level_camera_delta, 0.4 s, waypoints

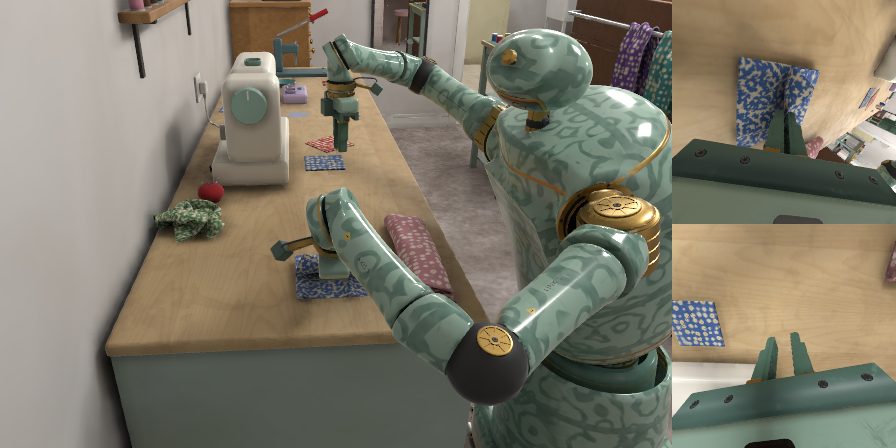R 11 431 1260, 0 100 -1, 34 0 -94, 20. L -10 511 841, -4 77 64, -5 -64 76, 3. Base. Camera 686, 0 46 89, 100 0 0

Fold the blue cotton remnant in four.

R500500500 L500508496500500500501 B500501500
